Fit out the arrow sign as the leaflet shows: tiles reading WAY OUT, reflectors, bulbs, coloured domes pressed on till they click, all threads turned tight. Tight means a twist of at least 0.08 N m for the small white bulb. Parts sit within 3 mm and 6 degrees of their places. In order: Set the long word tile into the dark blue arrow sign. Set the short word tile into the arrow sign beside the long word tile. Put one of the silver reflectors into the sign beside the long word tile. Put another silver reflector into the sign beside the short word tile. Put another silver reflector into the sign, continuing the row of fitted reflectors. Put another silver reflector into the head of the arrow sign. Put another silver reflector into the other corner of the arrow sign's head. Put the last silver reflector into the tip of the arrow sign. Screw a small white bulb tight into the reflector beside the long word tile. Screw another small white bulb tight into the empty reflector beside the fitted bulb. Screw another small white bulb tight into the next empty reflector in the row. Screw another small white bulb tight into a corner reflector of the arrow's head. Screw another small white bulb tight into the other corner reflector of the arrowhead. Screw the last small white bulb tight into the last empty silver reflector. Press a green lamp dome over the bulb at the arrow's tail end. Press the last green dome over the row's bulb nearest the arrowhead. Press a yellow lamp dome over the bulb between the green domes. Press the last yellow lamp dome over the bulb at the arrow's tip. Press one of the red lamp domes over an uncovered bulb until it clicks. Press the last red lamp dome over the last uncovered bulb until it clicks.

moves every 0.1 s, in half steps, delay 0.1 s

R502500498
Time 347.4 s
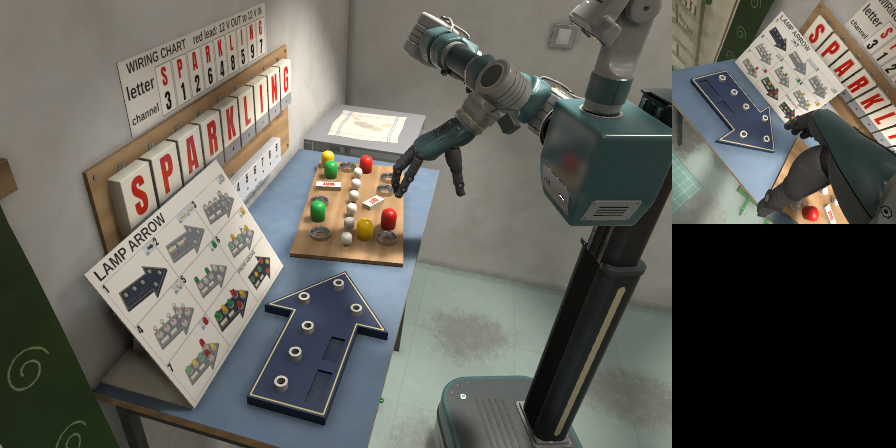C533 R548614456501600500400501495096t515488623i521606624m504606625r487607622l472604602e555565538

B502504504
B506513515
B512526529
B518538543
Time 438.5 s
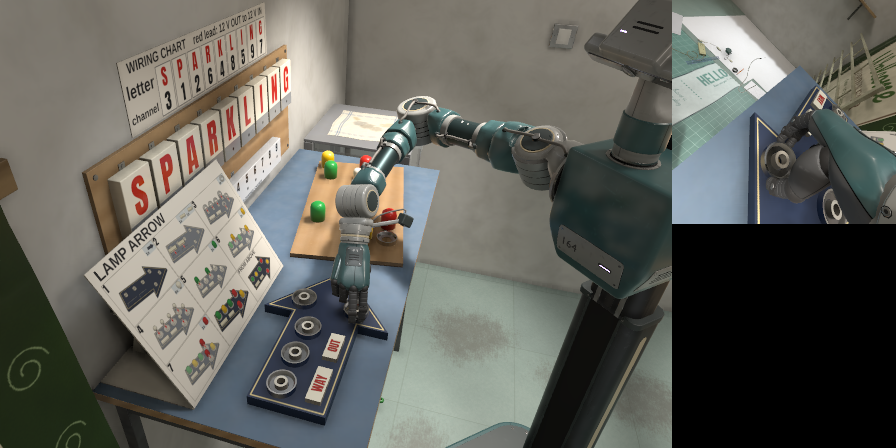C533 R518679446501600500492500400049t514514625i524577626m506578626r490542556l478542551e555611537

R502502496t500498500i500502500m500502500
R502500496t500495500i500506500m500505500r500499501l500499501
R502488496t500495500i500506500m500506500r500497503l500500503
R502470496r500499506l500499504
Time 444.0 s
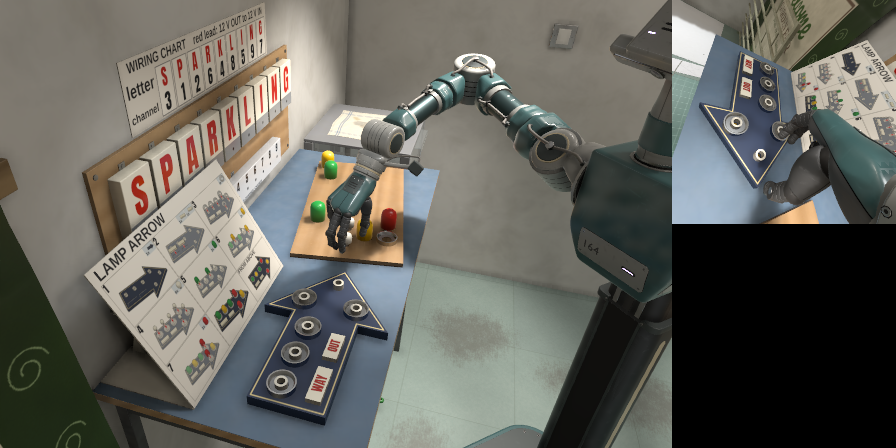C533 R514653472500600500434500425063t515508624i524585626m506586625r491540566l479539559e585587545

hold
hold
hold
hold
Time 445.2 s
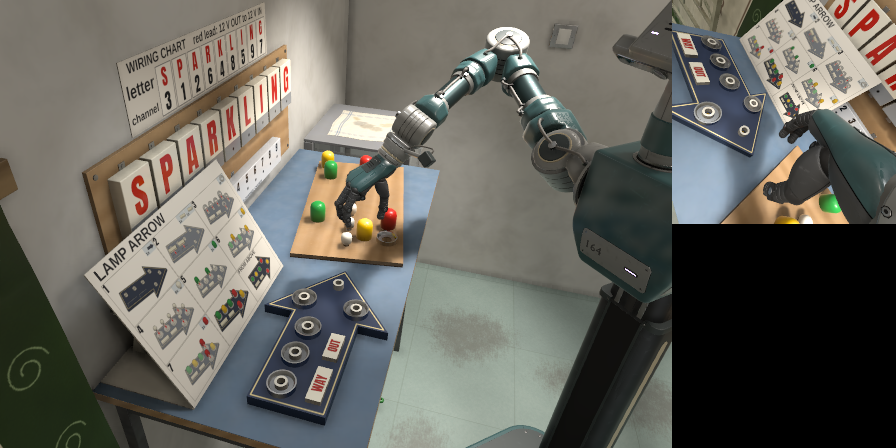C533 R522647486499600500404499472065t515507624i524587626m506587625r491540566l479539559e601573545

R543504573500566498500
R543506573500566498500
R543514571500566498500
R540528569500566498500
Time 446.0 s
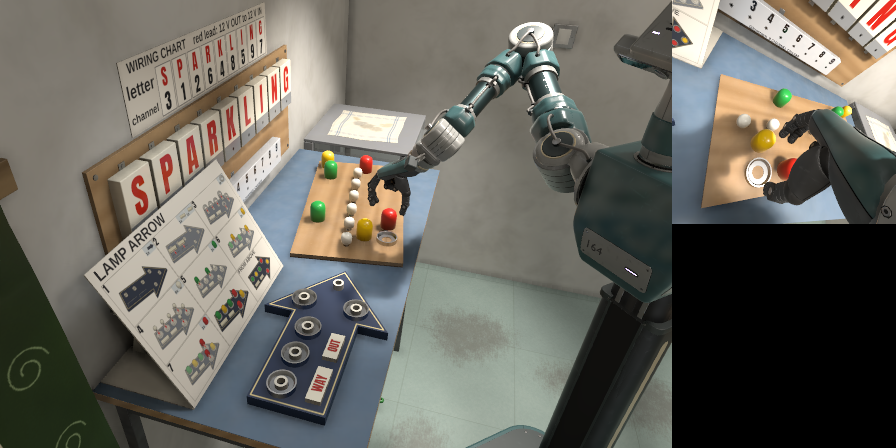C533 R538658514499600499422500563065t515507624i524587626m506587625r491540566l479539559e615570545

R502542498502540498500
hold
hold
hold
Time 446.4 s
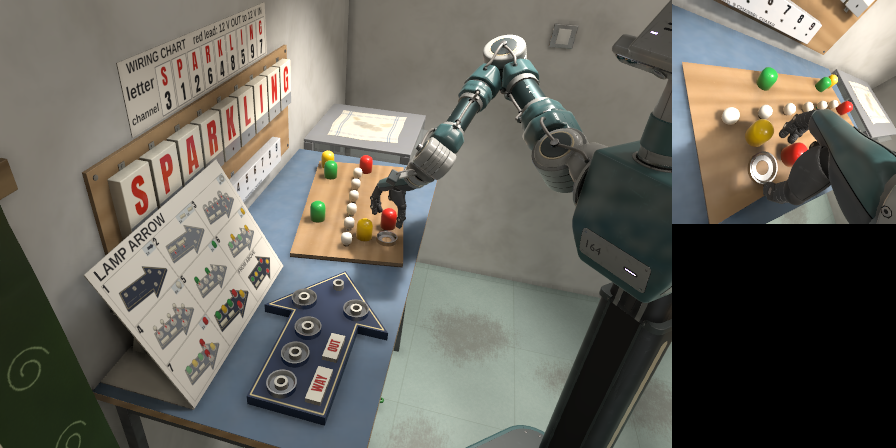C533 R539665515499600500440500580065t515507624i524587626m506587625r491540566l479539559e604577547

R500506498500516498500
R502514500500528500500
R502538498500522500500
R502562498
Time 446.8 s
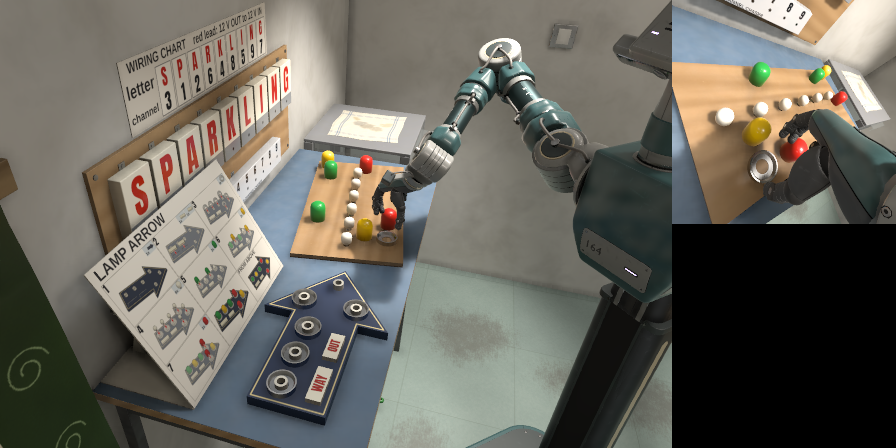C533 R539666515499600500450500586065t515507624i524587626m506587625r491540566l479539559e601579547

R498566498
R498558496t500503500i500498500m500497500
R500538496500500500500t500508500i500493500m500492500
R500522494t500512500i500489500m500488500
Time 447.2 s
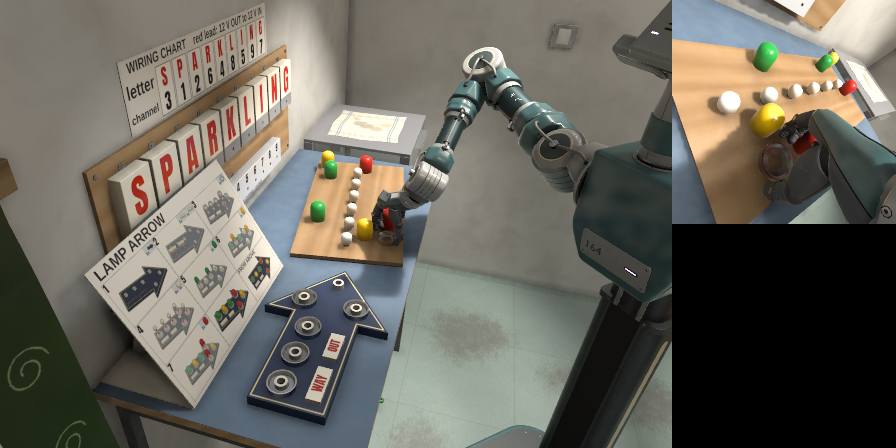C533 R539679515500600500451500587062t515509624i524586626m506585625r491540566l479539559e593585547

R500510496t500511500i500489500m500488500
Rt500500499i499500500m500500499
Rt500507499i499499499m500497499r500500499l500500499
Rt501516498i499495499m500494499r500500497l500500497
Rt501519497i499492499m500491498
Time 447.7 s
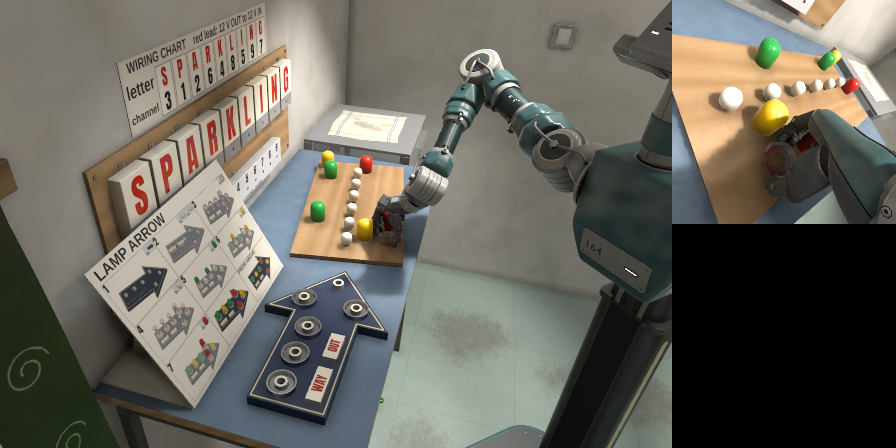C533 R540680515499600500451500587049t515515624i524579625m506579625r491540565l479539559e592586546

Rr500500497l501500497
Rt501520497i499489499m500488498r500500497
Rl501501498
R500498496r499500497l500500498
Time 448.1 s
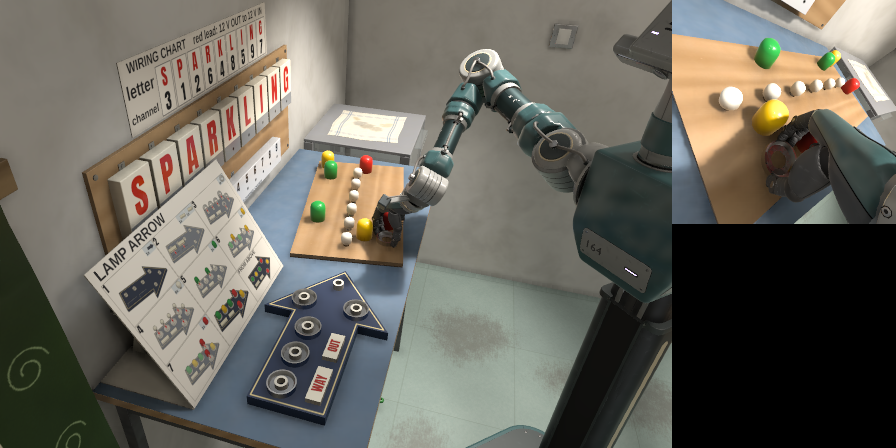C533 R539680515499600500451499587047t516517624i524578626m506579625r491540561l479539555e592586546

R500492496
R498476496t501521496r500501497l500500498
R496458494e528486504
R493442485500496500500
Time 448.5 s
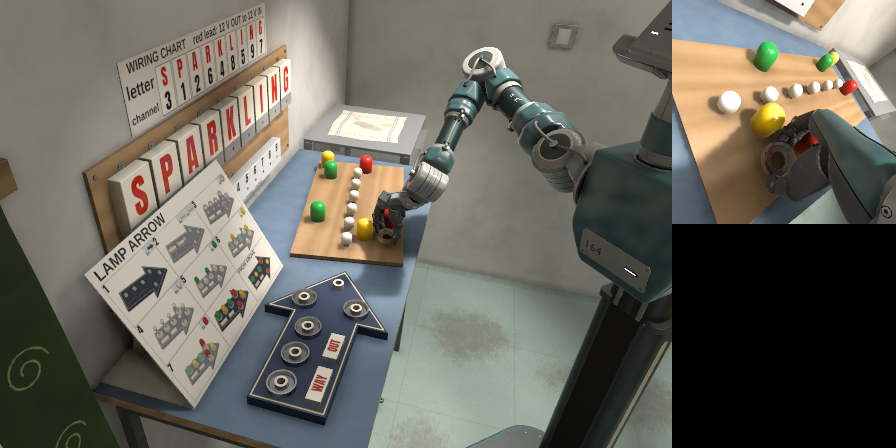C533 R539677515500600500451500587047t515516625i524577626m506578625r490540558l479539553e593585547

R484436471500492500500r499501499l500501499
R466454444500486500500
R449480418500480500500
R442498408500478498500r500502499l500501499
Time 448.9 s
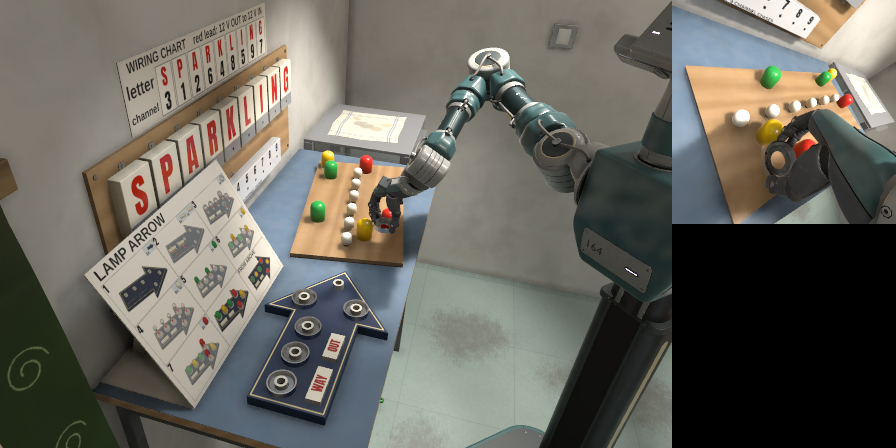C533 R535666508499600500445500583047t515516625i524577626m506578625r490541557l478541552e595585547

R444502406500478500500
R444500406500476500500
R446500406500476500500
R444502406500476500500
